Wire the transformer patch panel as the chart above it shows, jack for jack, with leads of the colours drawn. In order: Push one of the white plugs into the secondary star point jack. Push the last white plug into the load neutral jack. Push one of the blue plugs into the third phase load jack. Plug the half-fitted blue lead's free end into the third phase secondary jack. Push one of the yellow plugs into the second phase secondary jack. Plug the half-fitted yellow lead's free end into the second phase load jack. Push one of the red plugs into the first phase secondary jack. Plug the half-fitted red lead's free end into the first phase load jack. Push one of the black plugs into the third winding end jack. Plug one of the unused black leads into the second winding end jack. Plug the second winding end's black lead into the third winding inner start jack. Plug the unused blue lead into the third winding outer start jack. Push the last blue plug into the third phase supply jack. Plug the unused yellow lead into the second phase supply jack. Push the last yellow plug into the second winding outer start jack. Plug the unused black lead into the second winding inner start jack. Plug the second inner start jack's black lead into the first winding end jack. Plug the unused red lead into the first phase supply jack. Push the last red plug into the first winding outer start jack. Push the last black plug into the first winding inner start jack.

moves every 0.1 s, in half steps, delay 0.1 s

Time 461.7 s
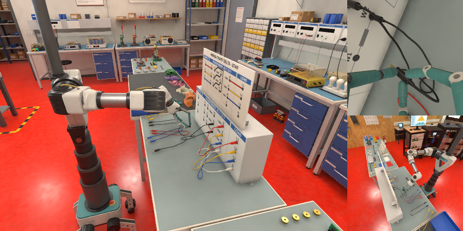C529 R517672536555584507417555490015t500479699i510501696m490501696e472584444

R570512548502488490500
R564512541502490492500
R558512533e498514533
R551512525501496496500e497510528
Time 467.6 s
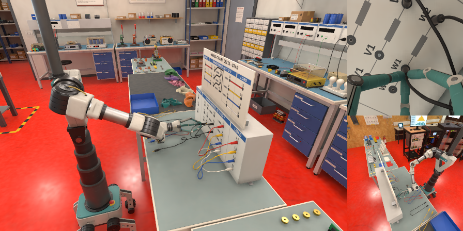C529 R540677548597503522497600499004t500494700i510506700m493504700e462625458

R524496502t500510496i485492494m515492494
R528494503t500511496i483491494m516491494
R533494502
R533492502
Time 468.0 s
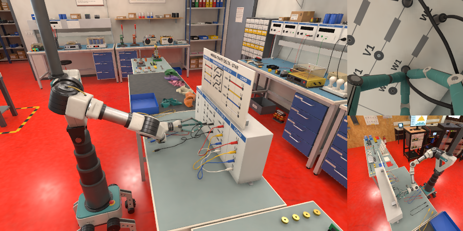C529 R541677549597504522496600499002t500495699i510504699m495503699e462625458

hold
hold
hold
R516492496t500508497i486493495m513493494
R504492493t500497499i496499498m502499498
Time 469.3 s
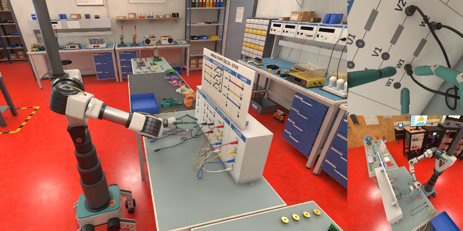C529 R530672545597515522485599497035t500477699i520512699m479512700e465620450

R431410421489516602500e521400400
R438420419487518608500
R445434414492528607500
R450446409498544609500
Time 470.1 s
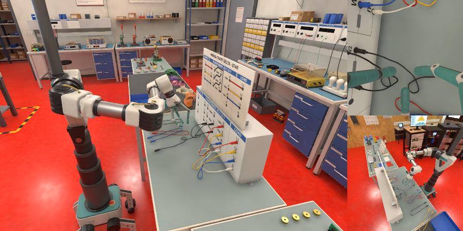C529 R508657516533594496408533522034t500477699i520511699m479512700e470595429

R460516420495622544500e500468484
R463520425487626534500e499470481
R465524427480626524500e497468479
R466528430475626518500e498474483
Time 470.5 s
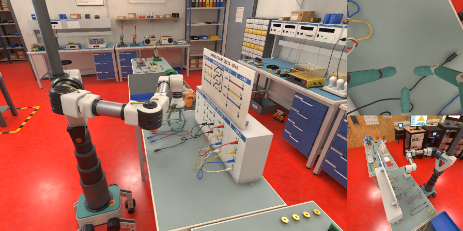C529 R499659502498599486436510577034t500477699i520511699m479512700e469591426

R467530432468626511500e498484485
R467534432463626507500e496496483
R469534435458624502500
R468536436453620499500
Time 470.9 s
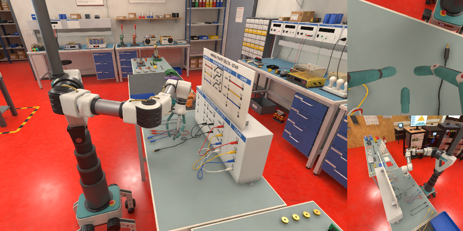C529 R493664490477595479500521598034t500477699i520511699m479512700e469588423

R471534443453610497500
R473532450456598495500
R479524460462578495500
R483518471470558495500
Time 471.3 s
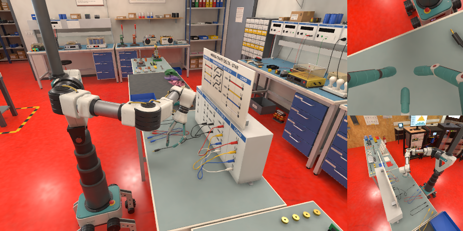C529 R487670479463589475556543570034t500477699i520511699m479512700e468590420

R488510483480538497500e499502496
Re500498500
R496500499
hold
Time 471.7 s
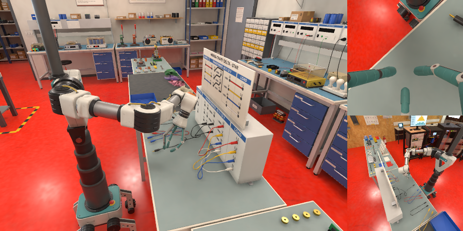C529 R485673475457587474573550546034t500477699i520511699m479512700e467591418

hold
hold
B500502500
B501508500
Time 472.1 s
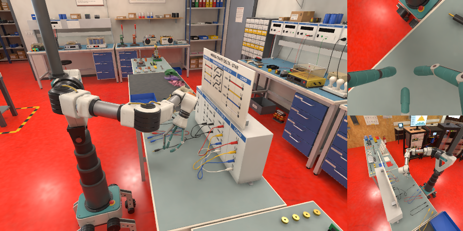C529 R485673475457586474574550545034t500477699i520511699m479512700e468590419

B501519500
B502532500
B503544500
B505553499
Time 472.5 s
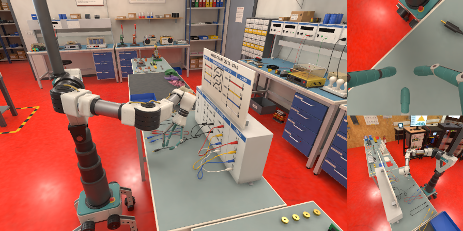C529 R483673483457587474574550546034t500477699i520511699m479512700e466590426

R496496509 B505559499
B505563500
B505564500
B505563500
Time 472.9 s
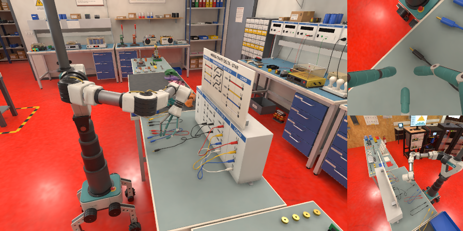C529 R478672511457586474574550545034t500477699i520511699m479512700e461590451

B505559500
B504552500
B504544499
B503534500
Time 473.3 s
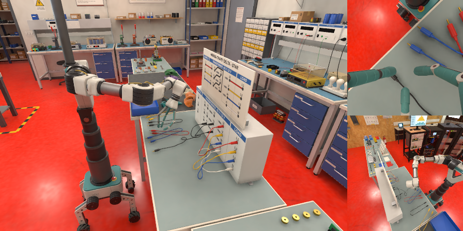C529 R473672535457586473574550545034t500477699i520511699m479512700e456590475

B502522500
B500510500
hold
hold
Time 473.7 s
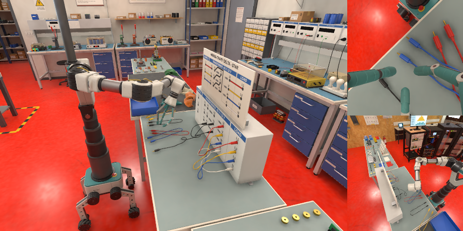C529 R471672543457586473574550545034t500477699i520511699m479512700e453590484

hold
hold
hold
hold
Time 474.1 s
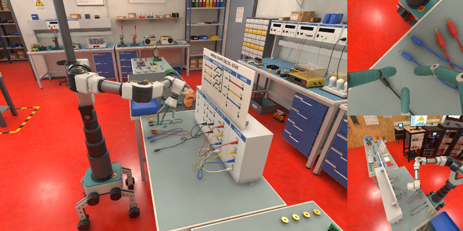C529 R471673541457587474574550545034t500477699i520511699m479512700e453590484

hold
hold
hold
hold
R483518494497500503500t500501500i499500500m501499500
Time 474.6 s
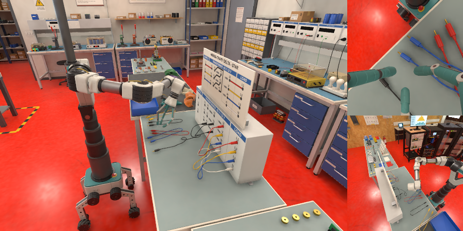C529 R471673542457587474574550545034t500477699i520511699m479512700e453590485

R468542488494500509500t500511497i487493496m514492496
R453564480490498514500t500502500i499499500m502499500
R448574479490498514500t500508498i490494497m510494497
R448578477492498515500t500496502i505503502m495503502
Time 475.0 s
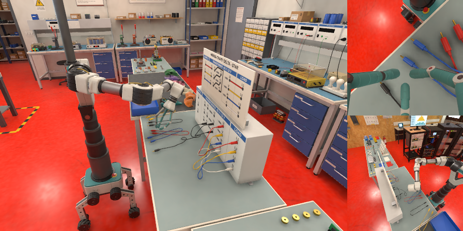C529 R466679539453583471571555544021t500482698i514508698m486508698e453593485

R451576480493500511500
R461570482496500507500
R472560489497500503500t500499500
R482550491e497522503
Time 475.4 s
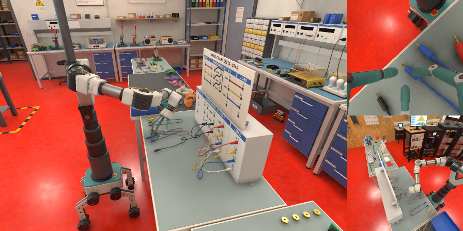C529 R459692535448579468567561542028t500480700i518510699m483510700e452601485

R487542495
R492534498
R494528500
hold
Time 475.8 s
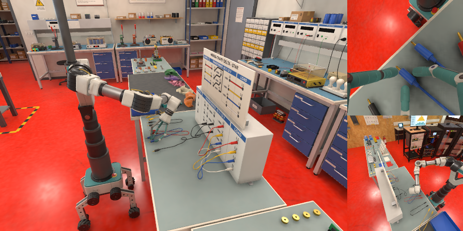C529 R457699534448579467567562542028t500480700i518510699m483510700e452604486

hold
R498504500
R498502500
Rm500503501
Ri500503502m499504501
Ri474487490m526487489
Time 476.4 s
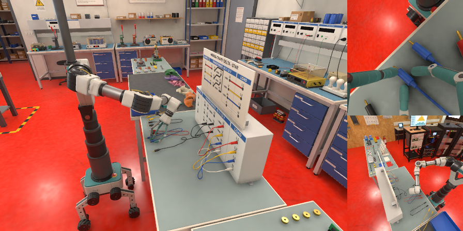C529 R457700535448579467567561542026t500480700i518508699m483508699e452605486

Ri474487489
Ri480490490
Ri482499493m518499494
Ri483501494
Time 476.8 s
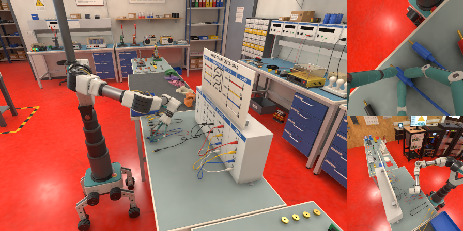C529 R457701534448579467567562542015t500479700i510499695m490499696e451606486

Rt500499500m518500494
Rt500501500
Rm517498494
Rt500501500
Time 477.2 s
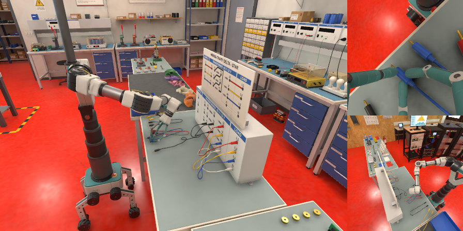C529 R457701534448579467567562542015t500479700i511501696m490501696e451605486

hold
hold
R498498501i474490487m525490487
Rm526489487
Ri474492488m526491488
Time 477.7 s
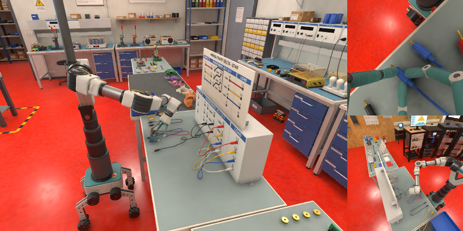C529 R457701534448579467567562542015t500479700i510498695m490499695e451605486

Ri475496490m525495490
Ri476498491m524496490
Ri477499491
Ri477499492
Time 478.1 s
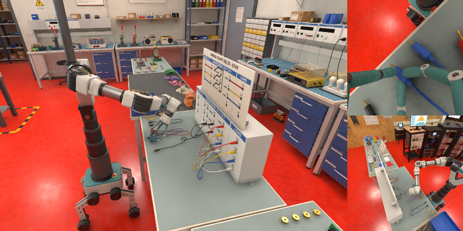C529 R457701534448579467567562542015t500478700i510497694m490498695e451605486

hold
hold
R500478502502498499500
R505456503508494494500
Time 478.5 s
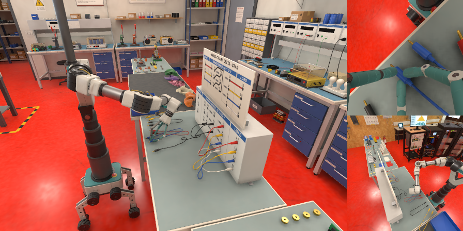C529 R457701534448579467567562542015t500479700i510497695m491498695e451606486

R518432509516484484500
R530420514527472474500
R549416520539454458500
R562420526547438446500e473446419
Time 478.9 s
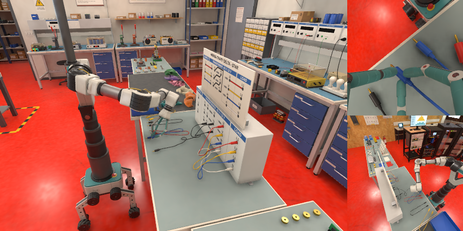C529 R461691536459587471567550554015t500479700i510497695m491498695e451600481

R571430530547424435500
R576440533542414432500
R576452533529406433500
R578460534518398436500
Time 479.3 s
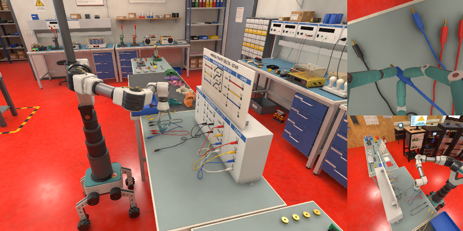C529 R476682541502599487547511588015t500479700i510497695m491498695e446593467

R576468533502394441500e473500458
R575474531491390446500e479498468
R571480530477390451500e488494481
R569486530466390456500e497494495
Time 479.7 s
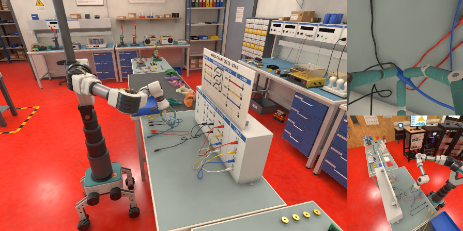C529 R492676547537593501490502600015t500479700i510497695m491498695e442592460

R565490529456390460500e502490500
R565492529450392463500e508486510
R567496527443394465500
R569498528440398467500
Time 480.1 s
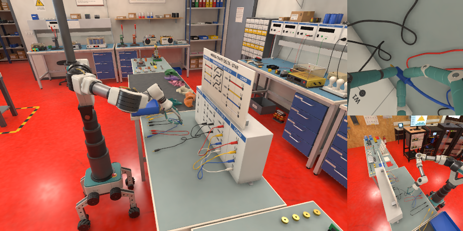C529 R504675552554584509439532572015t500479700i510497695m491498695e442591461

R576502527438404466500
R580504528440412468500
R582506527447428472500e524482543
R580508526456442477500e523486541
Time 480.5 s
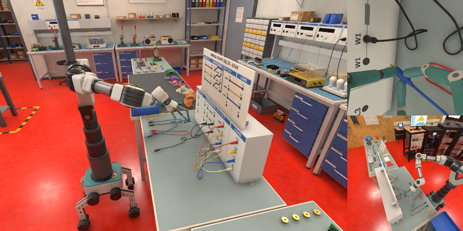C529 R518675557563577513422560517015t500479700i510498695m491498695e445588466

R573510522469458482500e521492540
R564512518478472488500
R554510516487484493500
R544508513493490496500
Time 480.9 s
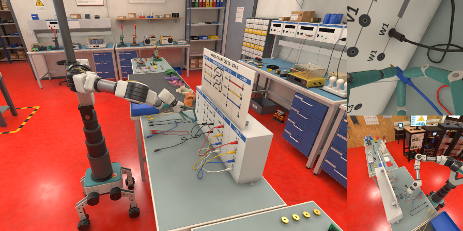C529 R530677560566573514428568488015t500479700i510498695m491498695e449586473

R529506509497496497500
hold
hold
hold
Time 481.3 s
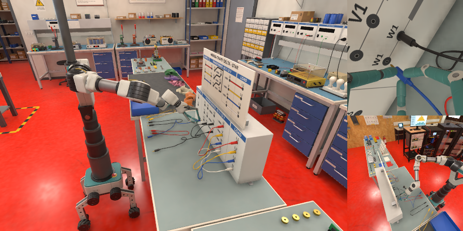C529 R535678562567573515429568484015t500479700i510498695m491498695e451586477

hold
hold
hold
R502494500499498504500
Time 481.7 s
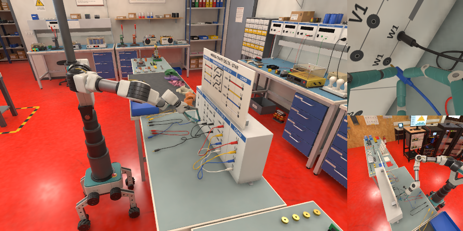C529 R535678562567573515429569484015t500479700i510498695m491498695e451586477

R508492502498498508500
R511492505
R513494505
R509496506500500502500
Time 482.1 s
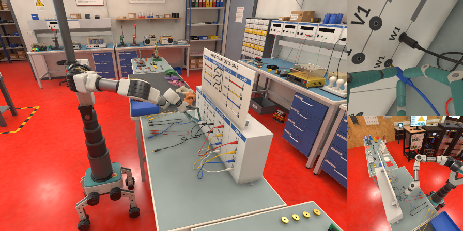C529 R537678562565575515427566483015t500479700i510498695m491498695e451585478

R509496504
R507496504
R507496504
hold
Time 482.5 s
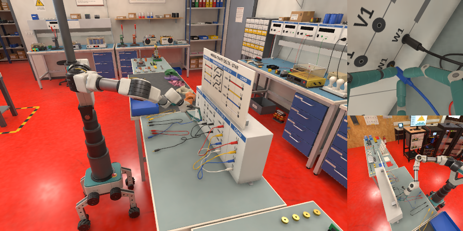C529 R539678562564575515427566483015t500479700i510498695m491498695e452584479

hold
hold
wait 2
R502496500
R508496502
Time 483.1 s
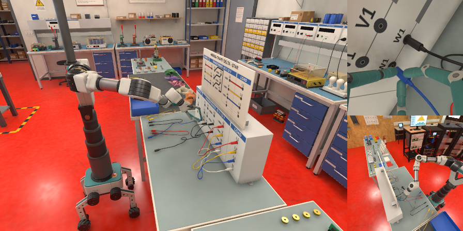C529 R539677563564575515427566483015t500479700i510498695m491498695e452584480

R512494503
R515494506
hold
R507496504
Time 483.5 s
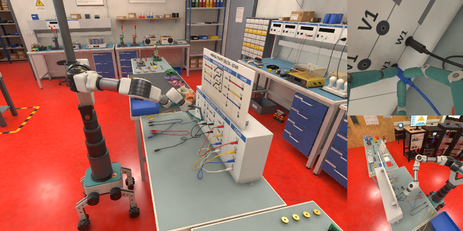C529 R541677563564575515427566483014t500479700i510498695m491499695e452584480

Rm524494490
hold
hold
R501500502504500484500t500502500i503509504m496508504
R498502501506500467500t500511497i492502500m507501500
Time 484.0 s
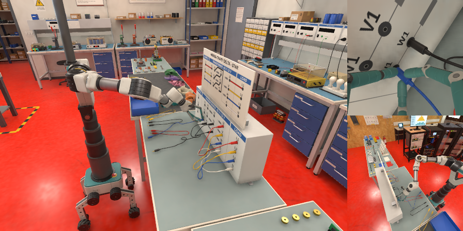C529 R541677563564575515426566483014t500480700i510499695m491500695e452584481

R494508499510500451500t500520493i480493493m519492493
R490510500513500441500t500499501i503504502m497504502
R486512499516500436500i505507503m496507503
R480514497516500434500t500489504i506508503m495507503e471608484
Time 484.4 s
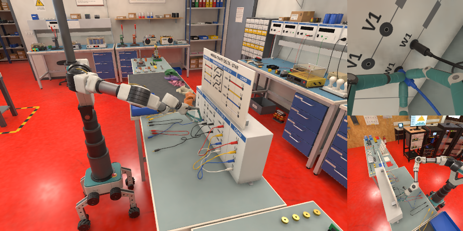C529 R542677563579559517442580486007t500492696i510503697m489503698e450595476

R470518497516498434500t500498501i503503501m497505501e472604497
R461516499516498434500i500499500m500500499e475596510
R461516499515498442500m501498499
R465514500512498451500i499499499
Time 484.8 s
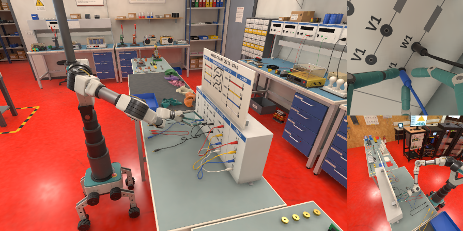C529 R540677562594526520474597494023t500483700i515509700m484510700e446611475

R477506500508498467500m501499500
hold
R494498500
hold
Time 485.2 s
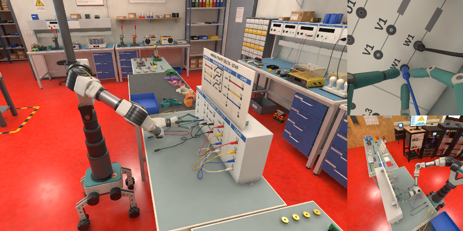C529 R536678562597504522496600499020t500483700i514508699m486508700e444620478

hold
hold
R498498501t500506499i496498500m504497500
R498500501
Rt500506500i496498500m505497500
